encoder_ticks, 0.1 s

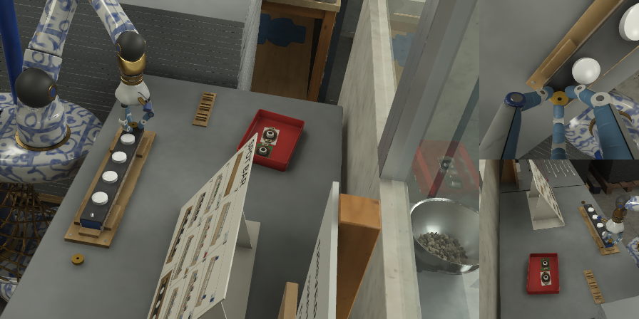R joints 101 -39 68 129 38 73 119, 346 -43 67, 0 0 -100, -99 -15 0, 21, tips 0 -18 147, 17 9 147, -16 8 146. Torso joints 408. Base. Camera 653 -1353 1110, 0 76 -65, 99 8 10
3198,1599,2820,3513,2481,2874,3406,21,0,-18,147,17,9,147,-16,8,146,408,0,0,2048

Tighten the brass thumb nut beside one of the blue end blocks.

3196,1600,2817,3513,2478,2874,3402,6,0,-8,142,5,1,140,-4,3,140,408,0,0,2048
